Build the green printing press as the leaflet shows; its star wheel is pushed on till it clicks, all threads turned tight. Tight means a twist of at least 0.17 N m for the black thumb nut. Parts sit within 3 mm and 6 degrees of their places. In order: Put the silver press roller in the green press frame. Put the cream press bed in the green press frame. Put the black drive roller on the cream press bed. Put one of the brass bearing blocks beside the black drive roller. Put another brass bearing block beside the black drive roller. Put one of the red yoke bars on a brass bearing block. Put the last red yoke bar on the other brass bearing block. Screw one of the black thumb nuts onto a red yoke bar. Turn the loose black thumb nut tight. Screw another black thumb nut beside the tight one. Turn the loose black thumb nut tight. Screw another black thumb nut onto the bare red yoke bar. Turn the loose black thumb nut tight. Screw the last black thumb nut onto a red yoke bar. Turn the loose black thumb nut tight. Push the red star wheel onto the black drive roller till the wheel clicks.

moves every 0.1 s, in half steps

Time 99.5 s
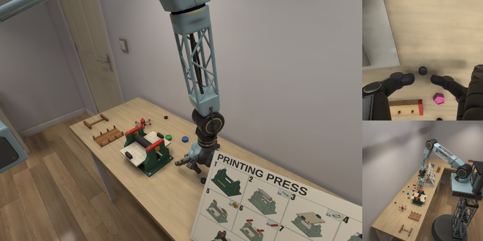C535 R520652369500600500428500569034t500470657i530622659m500528660r470621660e489473357

R500500500
R499508501
R496518504
R496526504
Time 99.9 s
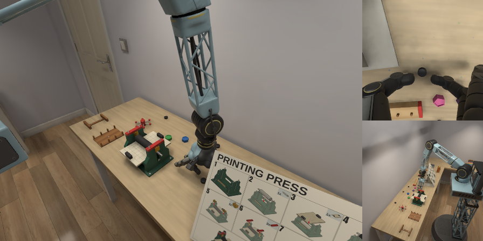C535 R520655370500600500427500569034t500470657i530622659m500528660r470621660e489474357

R499528501t500503500i500503497m500499500r500503497
R499520499t500506500m500495500
R499510499t500509500m500492500
R500504500t500511500i500503497m500489500
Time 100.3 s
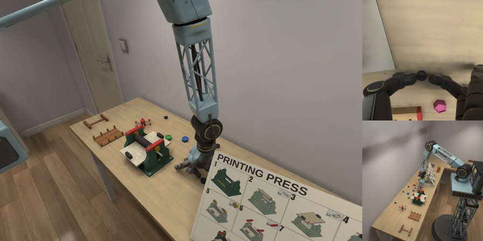C535 R519659370500600500427500569023t500476657i530621660m500523660r470620661e490478357

Rt500498500m500499500
Rt500500499i500502499m500497498r500503498
Rt500497499i500503497m500498499r500504496
Rt500501499i500501499m500493498r500501499
